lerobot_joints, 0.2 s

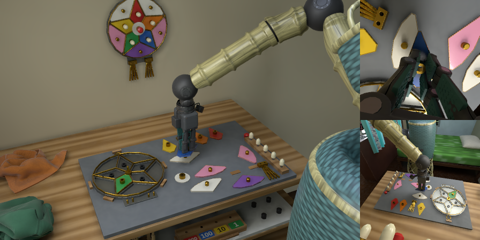R joints 130 17 45 102 -52 -58 -24, 711 -1 874, -1 0 -100, -99 12 1, 12. Torso joints 488. Camera -221 667 1626, 72 -49 -49, -58 -81 -3
{"j1.pos": 130.1, "j2.pos": 16.5, "j3.pos": 45.3, "j4.pos": 102.5, "j5.pos": -52.1, "j6.pos": -58.2, "j7.pos": -24.1, "grip.pos": 11, "t1.pos": 487.7}

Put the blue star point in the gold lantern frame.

{"j1.pos": 131.1, "j2.pos": 12.2, "j3.pos": 44.0, "j4.pos": 100.5, "j5.pos": -47.9, "j6.pos": -56.4, "j7.pos": -9.6, "grip.pos": 0, "t1.pos": 485.6}
